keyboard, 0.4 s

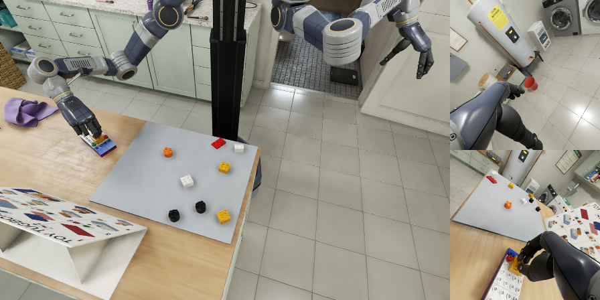R -443 630 608, 6 100 -5, 77 -8 -63, 3, tips 15 38 125, 24 56 125, 6 56 125, -10 40 66, -21 39 60. L 603 441 747, 0 100 0, -76 1 65, 96, tips 15 12 123, 21 -106 124, 4 -106 125, -13 -107 122, -28 -104 102. Base. Camera 702, 2 76 65, 100 -2 0

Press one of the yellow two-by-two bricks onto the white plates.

R> d2 f17 w1 L> d1 w1
